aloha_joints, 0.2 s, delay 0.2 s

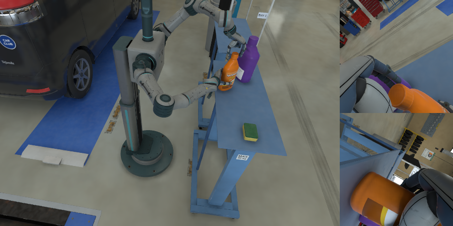R joints 89 59 82 116 137 11 41, 566 -2 1066, 86 43 -27, -45 89 -1, 56, tips 15 14 122, 21 84 123, 4 85 123, -12 85 120, -29 103 97. L joints 137 16 71 81 -49 -103 108, 566 0 1245, 0 0 -100, -96 -29 0, 50, tips 15 -15 122, 24 -79 123, 7 -80 123, -9 -31 78, -18 -32 70. Torso joints 833. Camera 373 -1104 1845, -10 68 -73, 98 19 4
[2.397, 0.273, 1.238, 1.408, -0.853, -1.796, 1.888, 0.53, 0.015, -0.015, 0.122, 0.024, -0.079, 0.123, 0.007, -0.080, 0.123, -0.009, -0.031, 0.078, -0.018, -0.032, 0.070, 1.554, 1.029, 1.437, 2.017, 2.390, 0.188, 0.715, 0.60, 0.015, 0.014, 0.122, 0.021, 0.084, 0.123, 0.004, 0.085, 0.123, -0.012, 0.085, 0.120, -0.029, 0.103, 0.097, 0.833]

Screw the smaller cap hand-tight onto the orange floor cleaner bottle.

[2.472, 0.018, 1.041, 1.168, -0.519, -2.074, 2.376, 0.53, 0.015, -0.014, 0.122, 0.024, -0.080, 0.123, 0.007, -0.080, 0.123, -0.009, -0.031, 0.078, -0.017, -0.033, 0.071, 1.555, 1.027, 1.436, 2.018, 2.391, 0.186, 0.718, 0.44, 0.017, 0.051, 0.111, 0.020, 0.060, 0.121, 0.004, 0.073, 0.121, -0.012, 0.080, 0.119, -0.029, 0.103, 0.097, 0.833]
